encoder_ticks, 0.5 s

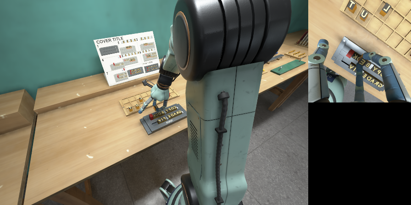R joints 43 4 119 28 47 48, 324 -232 85, 22 10 -97, -31 -94 -17, 67, tips 0 -87 145, 16 9 147, -16 9 147. Torso joints 204. Base. Camera 28 146 577, 45 -57 -69, -78 -62 0
2542,2095,3402,2365,2586,2593,67,0,-87,145,16,9,147,-16,9,147,204,0,0,2048

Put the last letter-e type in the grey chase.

2526,2004,3568,2427,2500,2526,52,0,-88,145,7,8,143,-7,8,144,204,0,0,2048
